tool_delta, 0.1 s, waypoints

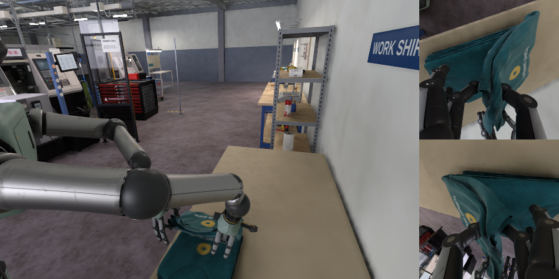R 32 641 659, -16 89 43, -25 38 -89, 3, tips 0 -12 143, 23 78 145, 0 8 144, -23 78 145. L -165 644 721, 44 89 13, 53 -38 76, 2, tips 0 13 143, 23 -78 145, 0 -7 143, -23 -77 145. Base. Camera 822, -1 36 93, 100 3 0

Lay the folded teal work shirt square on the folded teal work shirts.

R504533516494498499497t500526485i500500500m500462473r500500500 L498468519503500497498t500475486i500500500m500535475r500499500 B500499500
